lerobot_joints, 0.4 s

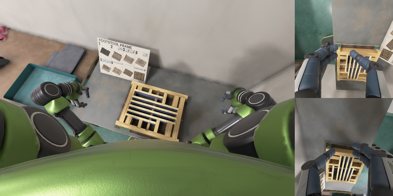R joints 53 -14 139 30 -97 141, 301 -422 1114, 0 0 -100, -100 4 0, 42, tips 0 -31 145, 12 29 147, -12 29 147. L joints 40 -13 139 35 -102 138, 336 346 1111, -3 -5 -100, 94 -33 -1, 29, tips 0 23 145, 12 -23 146, -12 -23 147. Torso joints 799. Base. Head 0 69. Camera 87 0 1778, 36 0 -93, 0 -100 0
{"right_j1.pos": 53.0, "right_j2.pos": -13.6, "right_j3.pos": 139.4, "right_j4.pos": 30.2, "right_j5.pos": -96.8, "right_j6.pos": 140.6, "right_grip.pos": 34, "right_thumb_x.pos": 0.0, "right_thumb_y.pos": -30.5, "right_thumb_z.pos": 145.3, "right_index_x.pos": 11.5, "right_index_y.pos": 28.8, "right_index_z.pos": 146.7, "right_middle_x.pos": -11.5, "right_middle_y.pos": 28.9, "right_middle_z.pos": 146.7, "left_j1.pos": 39.5, "left_j2.pos": -13.0, "left_j3.pos": 138.6, "left_j4.pos": 35.5, "left_j5.pos": -102.4, "left_j6.pos": 137.5, "left_grip.pos": 23, "left_thumb_x.pos": 0.0, "left_thumb_y.pos": 23.4, "left_thumb_z.pos": 145.1, "left_index_x.pos": 11.5, "left_index_y.pos": -22.6, "left_index_z.pos": 146.4, "left_middle_x.pos": -11.5, "left_middle_y.pos": -22.7, "left_middle_z.pos": 146.6, "t1.pos": 798.7, "forward.pos": 0.0, "left.pos": 0.0, "turn_left.pos": 0.0, "pan.pos": -0.1, "tilt.pos": 68.8}

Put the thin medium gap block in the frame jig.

{"right_j1.pos": 53.0, "right_j2.pos": -13.6, "right_j3.pos": 139.4, "right_j4.pos": 30.1, "right_j5.pos": -96.8, "right_j6.pos": 140.6, "right_grip.pos": 34, "right_thumb_x.pos": 0.0, "right_thumb_y.pos": -31.0, "right_thumb_z.pos": 145.9, "right_index_x.pos": 11.5, "right_index_y.pos": 29.0, "right_index_z.pos": 146.7, "right_middle_x.pos": -11.5, "right_middle_y.pos": 28.8, "right_middle_z.pos": 146.7, "left_j1.pos": 51.5, "left_j2.pos": -13.5, "left_j3.pos": 139.6, "left_j4.pos": 29.4, "left_j5.pos": -97.0, "left_j6.pos": 141.3, "left_grip.pos": 23, "left_thumb_x.pos": 0.0, "left_thumb_y.pos": 23.6, "left_thumb_z.pos": 145.2, "left_index_x.pos": 11.5, "left_index_y.pos": -22.7, "left_index_z.pos": 146.4, "left_middle_x.pos": -11.5, "left_middle_y.pos": -22.7, "left_middle_z.pos": 146.6, "t1.pos": 798.7, "forward.pos": 0.2, "left.pos": 0.0, "turn_left.pos": 0.0, "pan.pos": -0.1, "tilt.pos": 68.7}
